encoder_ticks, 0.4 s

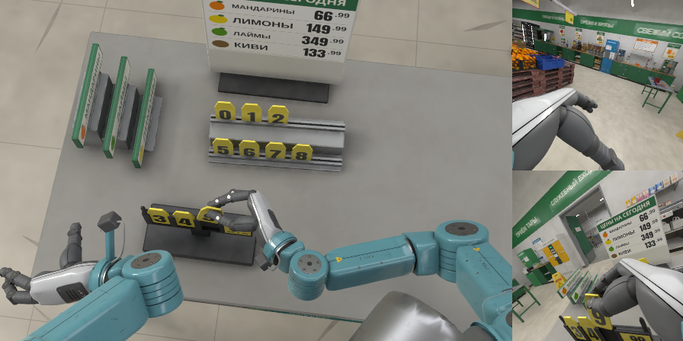R joints 41 17 -78 108 -29 -67 148, 476 73 221, 50 78 -37, 85 -53 4, 0, tips 15 37 124, 21 51 125, 4 51 125. L joints -24 141 37 136 -105 99 20, 434 348 457, 77 21 -61, 27 -96 0, 96, tips 15 12 123, 21 -106 124, 4 -106 125. Torso joints 392. Base. Camera 92 145 1440, 33 -13 -94, -37 -93 0
2512,2242,1163,3276,1716,1290,3737,0,15,37,124,21,51,125,4,51,125,1774,3655,2465,3595,849,3180,2277,96,15,12,123,21,-106,124,4,-106,125,392,0,0,2048

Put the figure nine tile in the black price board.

2507,2241,1162,3257,1701,1307,3747,0,16,47,121,20,45,122,4,47,124,1774,3655,2465,3595,849,3180,2276,96,15,12,123,21,-106,124,4,-106,125,392,0,0,2048
